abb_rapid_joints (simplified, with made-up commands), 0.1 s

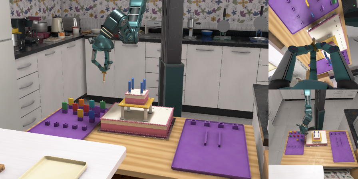R joints -71 44 78 -36 -100 -131, 311 478 301, 0 -4 -100, -99 -14 1, 2, tips 0 -7 148, 13 8 152, -6 3 148. Torso joints 834. Base. Camera 347 1959 653, -11 -95 -29, -99 12 1
MoveAbsJ [-71.2,43.7,77.8,-35.9,-100.1,-131.2], v10, fine, tool0;
g_MoveTo 2.5;
Set_thumb [0.0,-6.8,147.9];
Set_index [13.0,7.5,151.9];
Set_middle [-5.8,3.4,148.4];
Set_torso [833.6];
Set_base [0.0,0.0,0.0];

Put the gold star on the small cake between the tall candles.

MoveAbsJ [-77.2,43.8,80.6,-38.1,-106.1,-129.5], v400, fine, tool0;
g_MoveTo 18.6;
Set_thumb [0.0,9.1,137.1];
Set_index [-19.0,-11.5,125.9];
Set_middle [18.9,-10.4,127.4];
